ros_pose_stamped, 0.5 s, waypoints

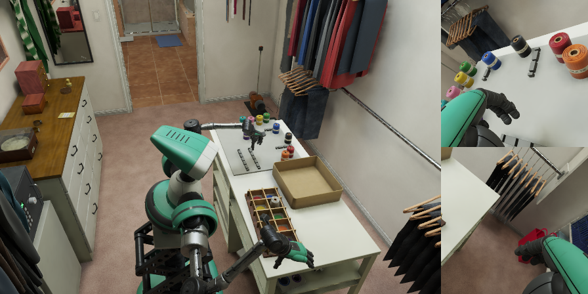R 378 -491 284, 0 0 -100, 100 0 0, 96, tips 15 -12 123, 21 106 124, 4 106 125, -13 107 122, -28 104 102. L 568 409 124, 0 0 -100, -77 -64 0, 59, tips 15 -10 124, 23 -84 125, 6 -84 125, -10 -41 66, -21 -39 60. Base. Camera -29 -1063 1293, 19 78 -60, 97 -24 0
right_pose: {position: {x: 0.3776, y: -0.4910, z: 0.2842}, orientation: {x: -0.707, y: -0.707, z: 0.000, w: 0.000}}
right_gripper: {position: 0.0960}
right_thumb: {thumb_x: 0.0149, thumb_y: -0.0120, thumb_z: 0.1231}
right_index: {index_x: 0.0211, index_y: 0.1057, index_z: 0.1242}
right_middle: {middle_x: 0.0039, middle_y: 0.1063, middle_z: 0.1253}
right_ring: {ring_x: -0.0126, ring_y: 0.1067, ring_z: 0.1216}
right_little: {little_x: -0.0282, little_y: 0.1044, little_z: 0.1022}
left_pose: {position: {x: 0.5685, y: 0.4090, z: 0.1243}, orientation: {x: -0.906, y: 0.424, z: 0.003, w: 0.000}}
left_gripper: {position: 0.0593}
left_thumb: {thumb_x: 0.0149, thumb_y: -0.0097, thumb_z: 0.1242}
left_index: {index_x: 0.0234, index_y: -0.0839, index_z: 0.1254}
left_middle: {middle_x: 0.0063, middle_y: -0.0840, middle_z: 0.1254}
left_ring: {ring_x: -0.0100, ring_y: -0.0407, ring_z: 0.0660}
left_little: {little_x: -0.0213, little_y: -0.0394, little_z: 0.0596}
base: {forward: 0.0000, left: 0.0000, turn_left: 0.000}

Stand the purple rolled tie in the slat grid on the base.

right_pose: {position: {x: 0.3776, y: -0.4911, z: 0.2843}, orientation: {x: -0.707, y: -0.707, z: 0.000, w: 0.000}}
left_pose: {position: {x: 0.5856, y: 0.6089, z: 0.1198}, orientation: {x: -0.978, y: 0.206, z: 0.001, w: 0.000}}
left_gripper: {position: 0.0596}
left_thumb: {thumb_x: 0.0149, thumb_y: -0.0095, thumb_z: 0.1242}
left_index: {index_x: 0.0234, index_y: -0.0841, index_z: 0.1254}
left_middle: {middle_x: 0.0062, middle_y: -0.0842, middle_z: 0.1255}
left_ring: {ring_x: -0.0101, ring_y: -0.0407, ring_z: 0.0654}
left_little: {little_x: -0.0210, little_y: -0.0395, little_z: 0.0596}
